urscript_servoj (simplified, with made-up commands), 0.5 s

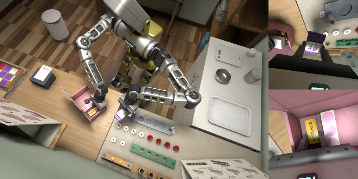R joints 98 -9 -121 73 -99 59 -89, 515 81 22, 43 -1 -90, -3 -100 0, 35. L joints 111 70 -107 129 -103 75 60, 418 259 146, 41 -1 -91, 3 100 0, 47. Torso joints 353. Base. Camera 598 449 1057, -34 -25 -91, -69 72 6
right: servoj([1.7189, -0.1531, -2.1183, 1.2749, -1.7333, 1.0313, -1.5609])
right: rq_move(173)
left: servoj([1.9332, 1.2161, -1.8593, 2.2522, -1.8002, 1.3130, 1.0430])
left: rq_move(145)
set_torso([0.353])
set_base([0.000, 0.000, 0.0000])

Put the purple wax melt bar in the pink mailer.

right: servoj([1.7174, -0.1538, -2.1197, 1.2744, -1.7348, 1.0301, -1.5595])
right: rq_move(138)
left: servoj([1.9350, 1.2161, -1.8575, 2.2519, -1.7978, 1.3152, 1.0422])
left: rq_move(155)
set_base([0.000, 0.000, 0.0003])
